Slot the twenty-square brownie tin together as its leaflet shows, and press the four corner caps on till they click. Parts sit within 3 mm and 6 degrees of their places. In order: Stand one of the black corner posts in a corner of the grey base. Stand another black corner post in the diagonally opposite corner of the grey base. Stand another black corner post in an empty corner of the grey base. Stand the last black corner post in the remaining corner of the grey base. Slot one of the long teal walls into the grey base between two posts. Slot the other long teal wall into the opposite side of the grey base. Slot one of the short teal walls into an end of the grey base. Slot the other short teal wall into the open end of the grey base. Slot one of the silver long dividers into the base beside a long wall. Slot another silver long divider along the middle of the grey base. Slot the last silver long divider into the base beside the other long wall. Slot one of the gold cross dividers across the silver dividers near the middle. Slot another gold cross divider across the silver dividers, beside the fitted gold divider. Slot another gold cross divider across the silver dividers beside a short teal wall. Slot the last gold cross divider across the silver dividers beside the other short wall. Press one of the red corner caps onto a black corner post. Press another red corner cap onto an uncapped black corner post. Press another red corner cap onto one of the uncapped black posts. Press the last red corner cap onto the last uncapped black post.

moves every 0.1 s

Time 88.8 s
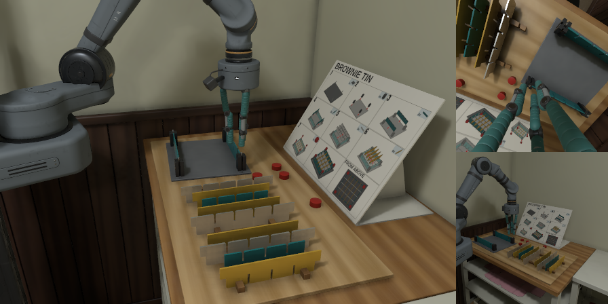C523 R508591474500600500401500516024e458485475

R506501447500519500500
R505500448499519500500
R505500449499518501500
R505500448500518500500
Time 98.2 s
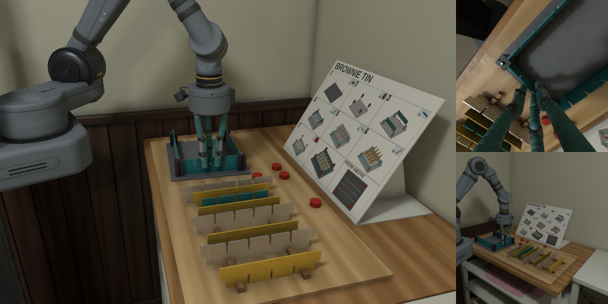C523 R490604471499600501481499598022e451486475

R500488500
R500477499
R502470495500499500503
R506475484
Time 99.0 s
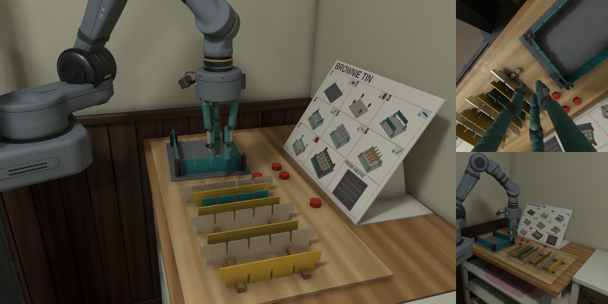C523 R496591455499600501478499598025e450482467

R516500453499498500500
R516500453499498500500
R516501455500498500500
R513507463
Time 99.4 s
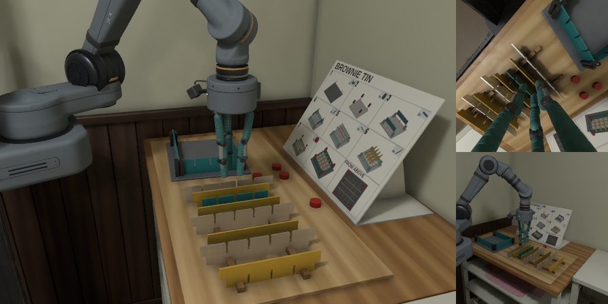C523 R503592432499600501475499597025e459484455

R510513473
R505514486
R502512496
R500507500
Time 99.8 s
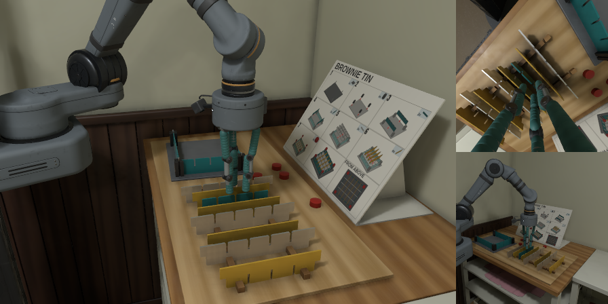C523 R505597427499600501475499597025e464488449

hold
R500500500
hold
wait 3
R500504500500499500500e499504502
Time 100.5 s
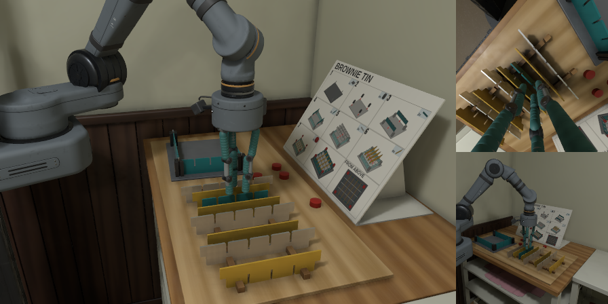C523 R505597427499600500475499597025e464488449

R500508499
R499513500
R500516500
R500515500
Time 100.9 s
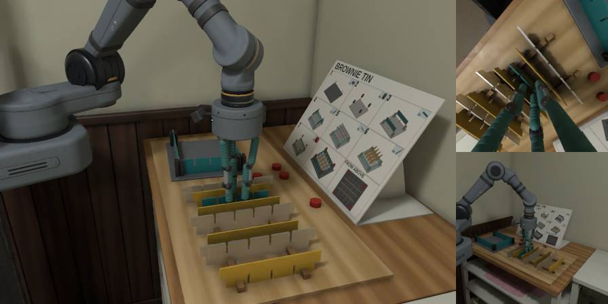C523 R505603427499600501474499597025e466491448

R500510500499500500475
R500505500
R500502500500500499500
R500501500
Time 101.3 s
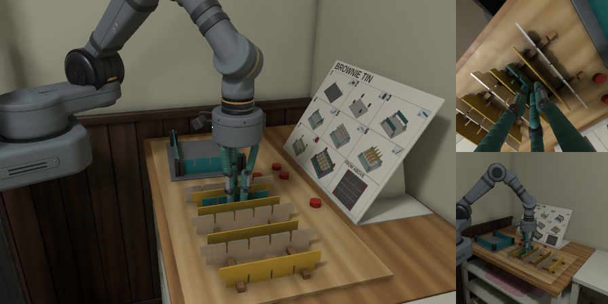C523 R505606426499600500475500597013e467492448

hold
hold
hold
R500494500
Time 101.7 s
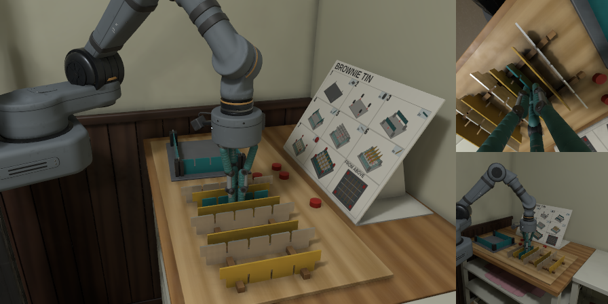C523 R505606427500600500475500597007e467492448

R500485500
R500474500
R500466502
R497466508
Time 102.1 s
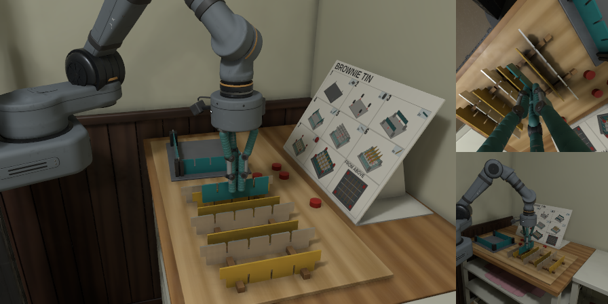C523 R505595427500600500474500597007e462487450

R495472518
R491485533500501501500
R488495545
R486500552500501501500
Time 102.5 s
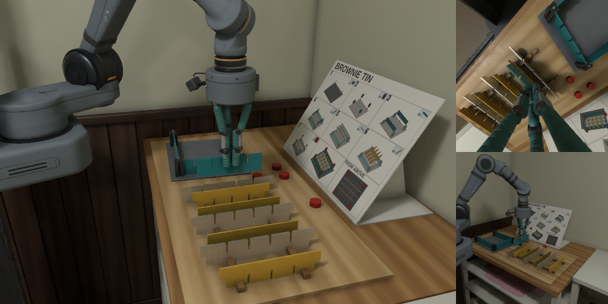C523 R502588440500600500475500597007e455483460

R486500553
R486500553501501500500
R486500553501501500500
R485500553
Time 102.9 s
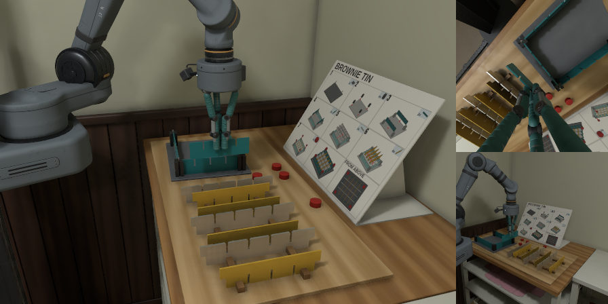C523 R495588463500600500477500597007e447481472

R486500553500501500500
R486500552
R486500552501501500500
R486500552
